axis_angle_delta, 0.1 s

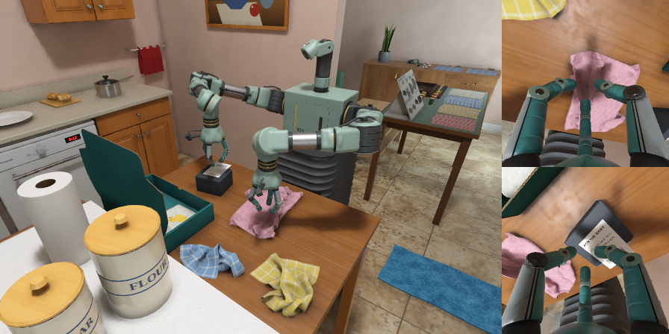R 481 -221 149, 0 0 -100, -91 -42 -1, 32, tips 0 -24 147, 21 12 147, -21 12 146. L 560 91 110, 0 0 -100, 76 -65 0, 32, tips 0 24 147, 21 -12 147, -21 -12 147. Base. Camera 1210 536 710, -68 -54 -50, -61 79 -1

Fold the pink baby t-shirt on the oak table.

right position: 0.0 0.0 0.0; gripper: 3.2; thumb: 0.0 0.0 0.0; index: 0.0 0.0 0.0; middle: 0.0 0.0 0.0
left position: 1.5 -1.1 -2.0; rotation: -0.03 -0.15 -0.99 3.2; gripper: 3.2; index: 0.0 0.0 0.0; middle: 0.0 0.0 0.0
base: 0.0 0.0 0.0
